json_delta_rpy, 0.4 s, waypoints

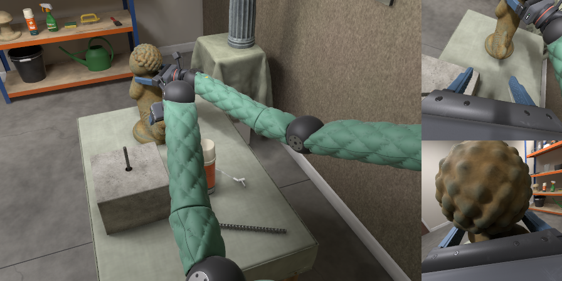R 1215 -583 249, 99 14 1, 14 -99 0, 110. L 976 -335 260, 52 -41 -74, -62 -78 0, 80. Camera 437 462 925, 33 -71 -63, -91 -42 -1

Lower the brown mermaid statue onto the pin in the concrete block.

{"right": {"position": {"x": -0.2, "y": -0.6, "z": 0.3}, "rotation": {"roll": 0.1, "pitch": 0.0, "yaw": -0.4}, "grip": 0.64}, "left": {"position": {"x": 0.1, "y": 0.3, "z": 0.5}}}
